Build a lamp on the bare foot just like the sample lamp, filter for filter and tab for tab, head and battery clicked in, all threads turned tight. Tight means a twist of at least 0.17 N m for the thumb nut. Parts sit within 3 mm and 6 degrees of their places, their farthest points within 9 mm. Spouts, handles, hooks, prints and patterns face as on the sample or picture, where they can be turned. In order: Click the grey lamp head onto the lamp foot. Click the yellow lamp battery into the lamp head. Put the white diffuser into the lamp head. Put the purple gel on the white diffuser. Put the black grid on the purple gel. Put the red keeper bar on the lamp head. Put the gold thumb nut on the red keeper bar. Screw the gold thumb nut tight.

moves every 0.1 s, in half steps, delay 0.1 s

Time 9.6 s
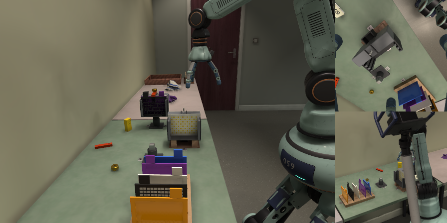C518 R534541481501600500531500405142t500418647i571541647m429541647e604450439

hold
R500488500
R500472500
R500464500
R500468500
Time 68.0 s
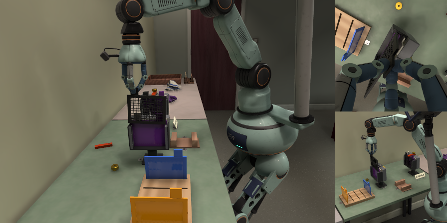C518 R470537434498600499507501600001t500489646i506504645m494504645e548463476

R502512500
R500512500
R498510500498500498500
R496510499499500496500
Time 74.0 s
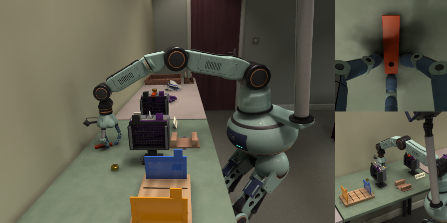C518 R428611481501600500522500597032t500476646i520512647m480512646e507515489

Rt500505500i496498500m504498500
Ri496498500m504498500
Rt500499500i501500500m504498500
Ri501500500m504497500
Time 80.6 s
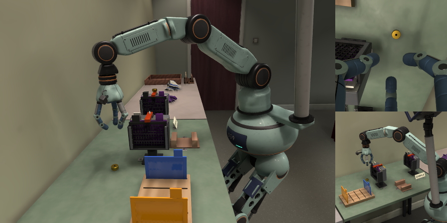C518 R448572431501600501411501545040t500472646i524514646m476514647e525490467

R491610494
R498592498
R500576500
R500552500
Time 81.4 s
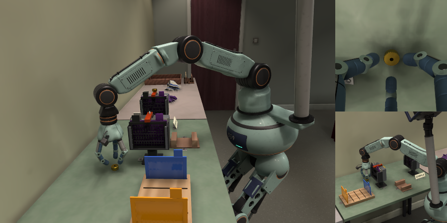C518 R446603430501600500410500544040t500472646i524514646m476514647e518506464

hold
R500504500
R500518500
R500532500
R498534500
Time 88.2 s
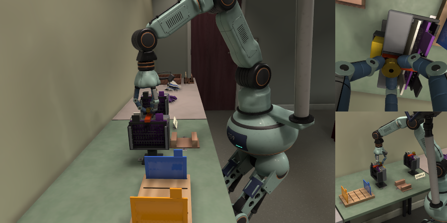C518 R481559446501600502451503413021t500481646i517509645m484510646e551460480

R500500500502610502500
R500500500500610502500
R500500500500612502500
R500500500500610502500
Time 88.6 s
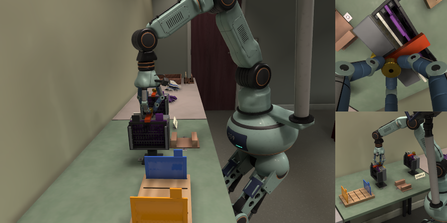C518 R481559446501600502403501478021t500481646i517509645m484510646e551460480

R500500500500610502500
R500500500502612502500
R500500500502612502500m518487489
R500500500500610502500
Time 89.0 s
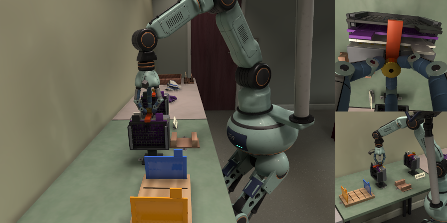C518 R481559446501600502418499557021t500481646i517509645m484510646e551460480

R500500502500588502500
R500500502502546500500
hold
R500500500
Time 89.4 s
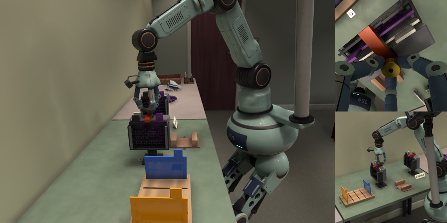C518 R481559446501600502466498594022t500481646i517509645m484509646e551460480

hold
R499500504500500500500t500508497i489495495m511493494
R497498507t500501500i499499500m501499500
R495498513t500498500i502501500m498501500
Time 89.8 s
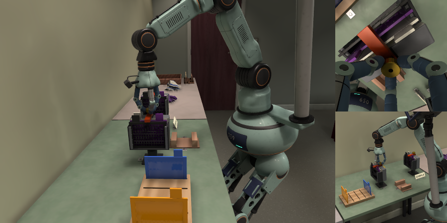C518 R481559446501600502466498594022t500480646i517508646m484509646e551460480

R495498517498500502500t500497499i503503500m497503500
R487500516496500501500t500495499i507506500m493506500
R476500510t500497499
R468500510i505504501m494503501
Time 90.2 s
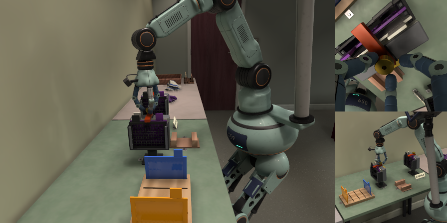C518 R479559449501600500466500594037t500469648i521512646m479512646e551459481

R466502520t500503498
R478500532t500504498m498501500
R497500540t500504498
R517500538t500504499
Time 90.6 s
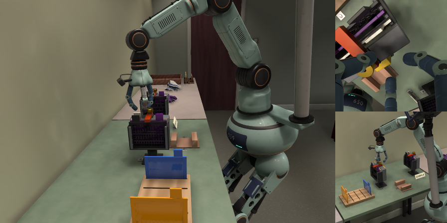C518 R474559453501600500467500594043t500469646i524514646m475514647e548461482

R535500529t500503499
R543500510
R539502489t500498501
R526502472t500497502
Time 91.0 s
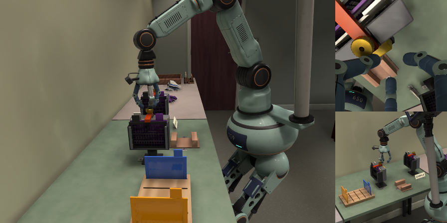C518 R480559458500600500467500594039t500475644i524514646m475514646e553458485

R513500464
R497500463t500492503
R482500466t500492503
R468500476t500494502
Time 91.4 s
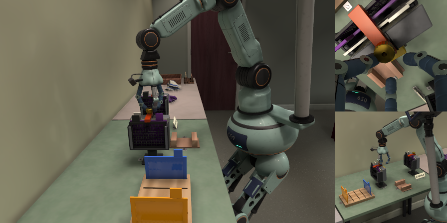C518 R483559451501600501466500594042t500470647i524514646m475514646e554457483

R461502489t500499501
R465502502t500501500
R468500516t500503499
R480500531t500504499
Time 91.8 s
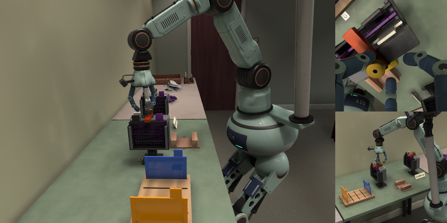C518 R476559450501600500466500594045t500466648i524514646m475514646e549461481

R497502540t500505498
R515502539t500506498
R535500529
R545498511t500502499
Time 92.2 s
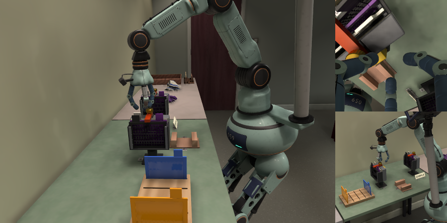C518 R475559457501600500467500594041t500472646i524514647m475514646e549460483

R541500489t500499500
R530502473t500498501
R515502464t500495502
R499502463t500493503
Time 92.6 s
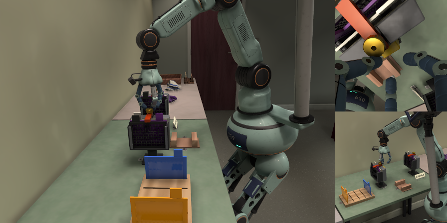C518 R483559455500600500466500594038t500477644i524514647m475514646e555457484

R482500466t500492503
R468500474t500493502
R462502487
R463502503t500501500
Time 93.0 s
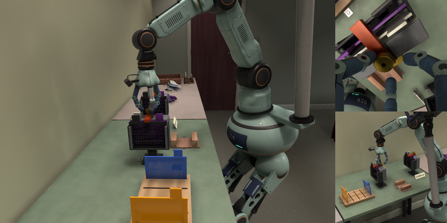C518 R479559449501600501466500594045t500466648i524514647m475514646e552459481

R468500518t500503499
R480500531t500504499
R499502538t500505499
R517500538t500505499
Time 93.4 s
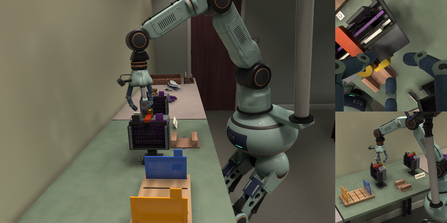C518 R473559453501600500467500594045t500467648i524514647m475514646e548461482

R535500529t500505499
R545500511
R541502489t500498500
R528502473
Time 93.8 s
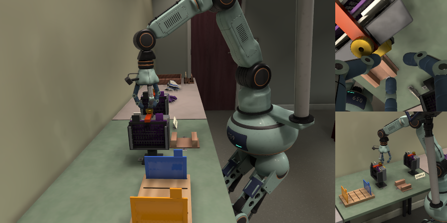C518 R480559458500600500467500594039t500475646i524514647m475514646e553458484

R513500464t500495501
R499500463t500493502
R484500466t500492502
R477500469t500494502
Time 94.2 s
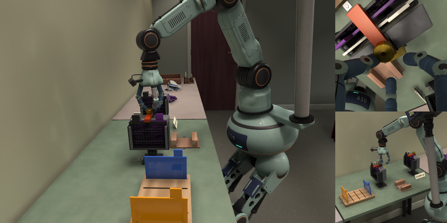C518 R483559452501600501466500594042t500471646i524514647m475514646e554457483

R487502473
R502502478500482500500
R506500489500440502500t500503499
R503500496500408502500
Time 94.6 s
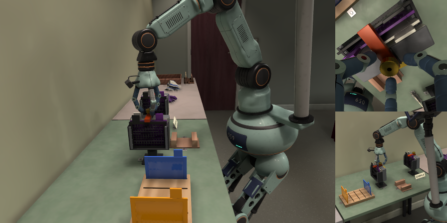C518 R481560446501600501456500590044t500468647i524514647m475514646e552459480

R498500500500398500500
R498500500500396500500
R500500500500396500500
R500500500500398500500
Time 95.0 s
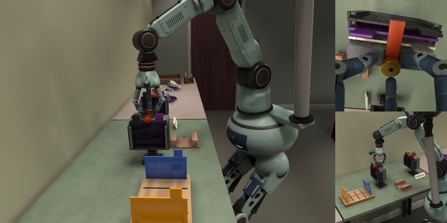C518 R481560446500600500406500534042t500470646i523515646m475514646e552459480

R500500498500398500500i503499500
R500500500500396500500
R500500500500396500500i501500500
R500500500500398500500
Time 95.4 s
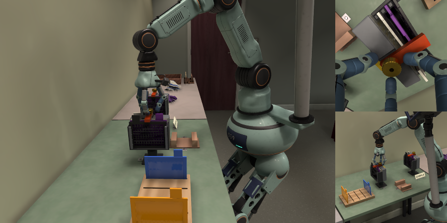C518 R481560446500600500409500459043t500470646i525514646m475514646e552459480

R500500500500398500500
R500500500500398500500
R500500500500398500500
R500500500500398502500
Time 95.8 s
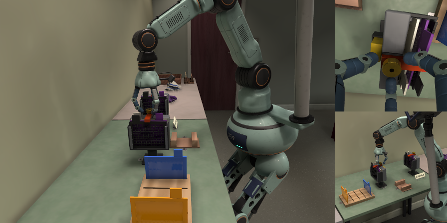C518 R481560446501600500464500407043t500470646i525514646m475514646e552459480

R500500500500396502500
R500500500502396500500
R500500500502398500500
R500500498500398500500m500502501
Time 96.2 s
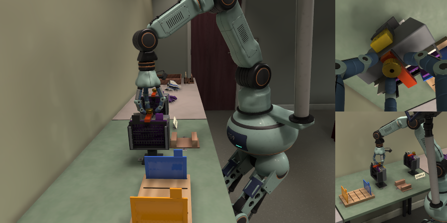C518 R481560446500600500540500408042t500470646i525514646m475514646e552459480

R500500500500398500500
R500500500500398500500
R500500500500396500500
R500500500500398502500
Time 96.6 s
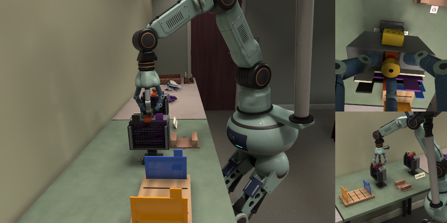C518 R481560446501600500593499463043t500470646i525514646m475515647e552459480

R500500500500398502500
R500500500500416500500
R500500500500458500500
hold
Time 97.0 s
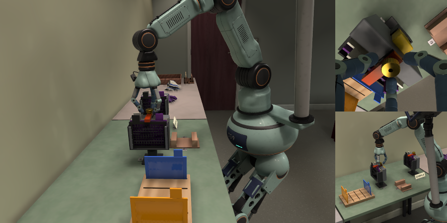C518 R481560446500600500596499527043t500470646i525514646m475515647e552459480

hold
Rt500504500i496498500m504497500
Rt500511500i490495500m511493500
Rt500511500i490494500
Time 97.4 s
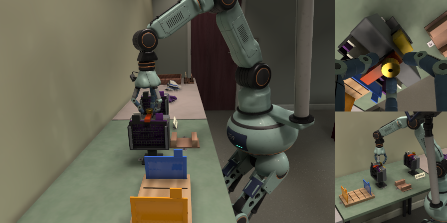C518 R481560446500600500596500529039t500472646i524514646m477514647e552459480

Rt500501500i498499500m502498499
Rt500505498i493496497m507496496
Rt500509496i489494494m512493493
R500500500500504500500t500510496i488493494m514492493
R500500500500542500500
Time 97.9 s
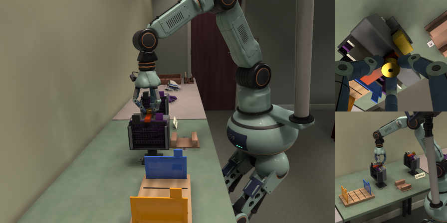C518 R481560446500600500596500528024t500480646i517509646m483510646e552459480

R500500500500584500500
R500498500500604500500t500509496i488494494m513491493
R500498500500610500500t500511495i486493493m515490492
R500500502500610500500t500512494i484492491m517489490
